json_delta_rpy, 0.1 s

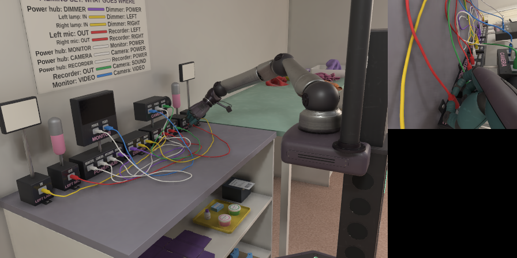R 710 -171 31, 62 4 -79, -7 100 -1, 3, tips 18 34 106, 18 58 108, 6 45 63, -10 43 56, -22 42 51. Base. Camera -189 1163 519, 53 -80 -30, -84 -54 -5

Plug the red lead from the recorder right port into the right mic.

{"arm": {"position": {"x": 1.2, "y": -0.2, "z": 0.9}, "grip": 0.00}}
